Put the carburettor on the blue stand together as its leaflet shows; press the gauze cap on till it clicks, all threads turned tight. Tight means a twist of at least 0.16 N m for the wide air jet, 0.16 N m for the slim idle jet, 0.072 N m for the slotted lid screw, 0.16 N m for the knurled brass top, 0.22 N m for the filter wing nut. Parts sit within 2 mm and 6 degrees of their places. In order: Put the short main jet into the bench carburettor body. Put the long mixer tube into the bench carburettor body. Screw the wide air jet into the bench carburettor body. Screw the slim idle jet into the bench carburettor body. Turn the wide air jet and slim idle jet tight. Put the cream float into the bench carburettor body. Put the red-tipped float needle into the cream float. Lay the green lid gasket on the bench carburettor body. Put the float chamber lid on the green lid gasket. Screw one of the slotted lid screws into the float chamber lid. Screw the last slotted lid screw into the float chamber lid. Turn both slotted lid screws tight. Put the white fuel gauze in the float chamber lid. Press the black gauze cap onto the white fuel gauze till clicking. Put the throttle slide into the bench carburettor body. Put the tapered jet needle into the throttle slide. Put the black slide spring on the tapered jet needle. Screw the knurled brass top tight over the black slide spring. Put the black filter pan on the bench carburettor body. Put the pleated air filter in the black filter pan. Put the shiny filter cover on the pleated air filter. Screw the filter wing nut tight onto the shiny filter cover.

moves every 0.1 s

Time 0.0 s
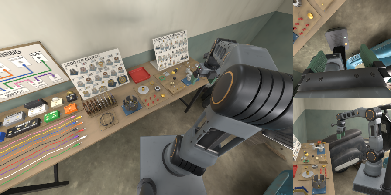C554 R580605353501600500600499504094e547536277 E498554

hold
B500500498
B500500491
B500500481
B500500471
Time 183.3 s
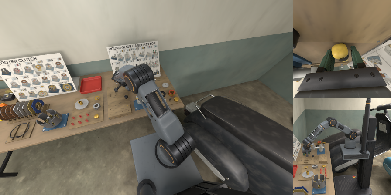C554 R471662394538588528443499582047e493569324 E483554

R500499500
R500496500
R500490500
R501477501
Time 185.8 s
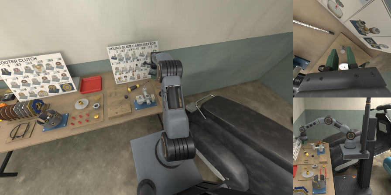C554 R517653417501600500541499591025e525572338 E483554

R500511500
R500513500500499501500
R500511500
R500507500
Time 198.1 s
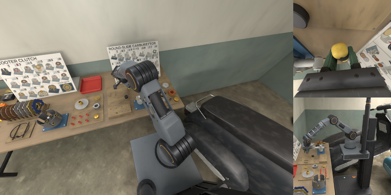C554 R472651392534591524443499582033e496564321 E483554

R508446477487501519500
R509441472484501523500
R509439470483501525500
R509437470483501524500
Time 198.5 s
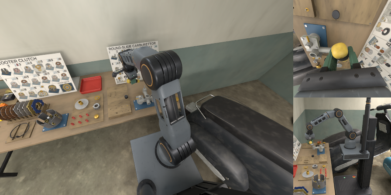C554 R476626380501600502446499584033e511548310 E483554

R510437470484501523500
R509437471485501523500
R509441471485501524500
R510456468483501527500
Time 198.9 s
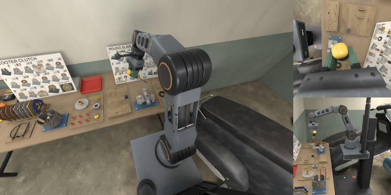C554 R480601367467592481448498585033e522540299 E483554

R512473464481501531500
R513484463480502532500
R513490465482502531500
R510502474486501523500
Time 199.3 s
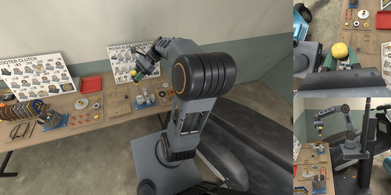C554 R485595352431561462451498587033e529537292 E483554

R506513484491500515500
R502516493495500507500
R501511497
R501505499
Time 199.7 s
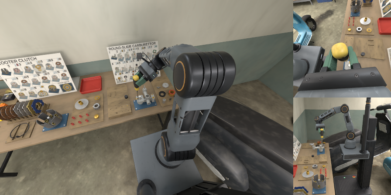C554 R486600349425552459451499587033e530538293 E483554

hold
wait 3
R500500500
R500501499
R500502498500501500500
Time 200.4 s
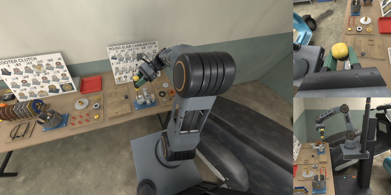C554 R486601348426552459451499587033e530538293 E483554

R500503498
R500504499
R500505500
R500505500
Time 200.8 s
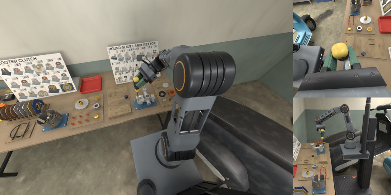C554 R486603348425552459452499588033e530538293 E483554

R500504499
R500500500
hold
hold
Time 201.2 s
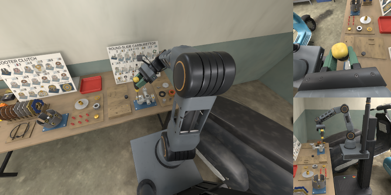C554 R486603348425552459452499588033e530538293 E483554

hold
hold
hold
R500500500500507500500
R500500500500513500500
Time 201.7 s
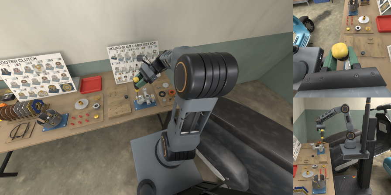C554 R486603348423552465458499591033e530537292 E483554

R499500499500510500500
hold
R498500500
hold
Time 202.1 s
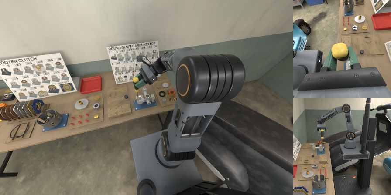C554 R486603348421553469463499593033e531537289 E483554

R499500499
R499500499
R500500500
hold
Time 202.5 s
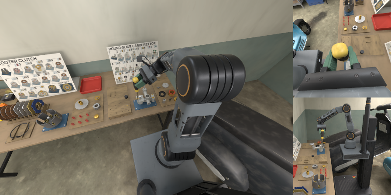C554 R486603348421553469463499593033e531537289 E483554

R502500501
hold
R501501501
R499502500
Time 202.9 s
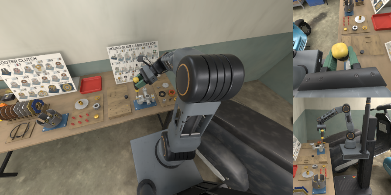C554 R486603348421552469463499593033e531537289 E483554

hold
hold
hold
R500501500500505500500
R499501500500511500500
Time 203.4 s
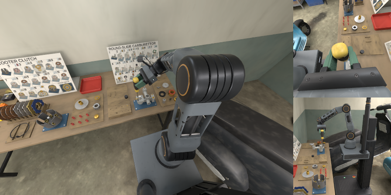C554 R486603348420552471466499594033e531537288 E483554

R499501500500514500500
R499501501499513500500
R500501501499513500500
R500501501499513500500
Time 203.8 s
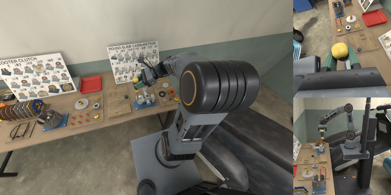C554 R485603348416552487484499599033e531535281 E483554

R499501500500509500500
hold
hold
hold
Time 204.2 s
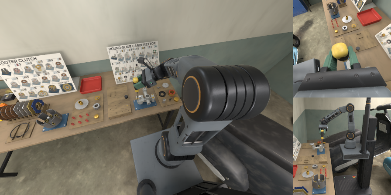C554 R485603348415553493491499600033e532535278 E483554

R500500500499497500500
R500500500499493500500
R500499500
R500497500500498500500
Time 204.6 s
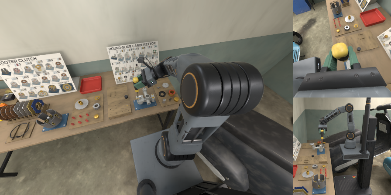C554 R485603348416553488485500599033e532535280 E483554

R500495499
R500494500
R500493500
R500491501500499499500
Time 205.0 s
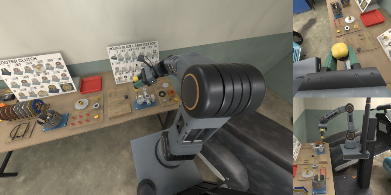C554 R485601348416553488485500599033e532535279 E483554

R498487506501498493500
R495486514503496486500
R492497523505493477500
R490512531507491470500
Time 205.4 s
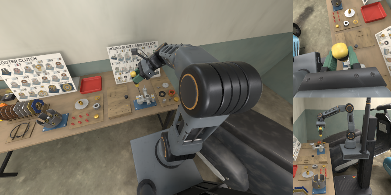C554 R484597354429569485479499598033e530536282 E483554

R488522536509491467500
R488527537511490466500
R489535535512491468500
R490544533512492470500
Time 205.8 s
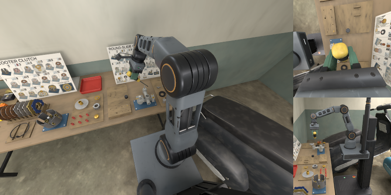C554 R479608369472596490464499593033e522540297 E483554

R491552531512492474500
R492556529512493477500
R493557528513493477500
R493557528514492475500
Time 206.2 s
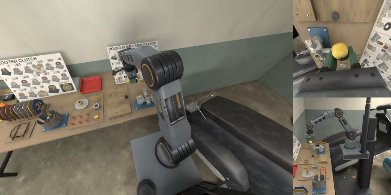C554 R475631382509599506454498589033e509549311 E483554

R492558529515492475500
R492555527514493477500
R495547518510495484500
R497538509505497492500
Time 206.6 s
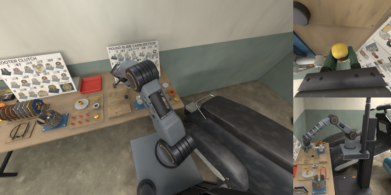C554 R472653393537589526444499583033e496564321 E483554

R500525503
R501513500
R501505499
hold
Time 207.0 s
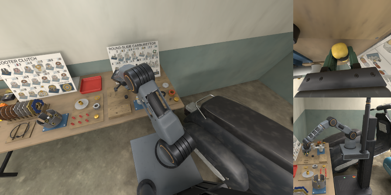C554 R471660394539588528443499582033e493568324 E483554

hold
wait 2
R501501500
R501502500
R500503500
